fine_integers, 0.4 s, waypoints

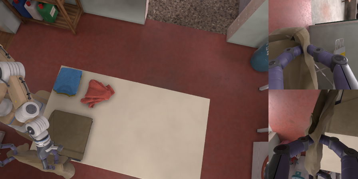R 412 -142 332, 34 -10 -94, -18 97 -17, 3, tips 0 -4 144, 0 16 144. L 614 -104 341, 41 -67 -62, 12 -63 76, 1, tips 0 -4 143, 0 -22 145. Base. Camera 910 162 1263, -11 25 -96, 91 41 0
41213,-14152,33247,-2966,27888,-1981,282,0,-375,14414,0,1567,14405,61450,-10409,34092,22447,3632,4124,120,0,-444,14319,0,-2223,14473,0,0,0

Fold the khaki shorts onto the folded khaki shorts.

41198,-13974,32139,-2977,27889,-1963,0,0,2114,12775,0,-2006,12305,61479,-10299,32923,22442,3625,4154,28,0,-2662,12681,0,1590,12480,19,-19,0
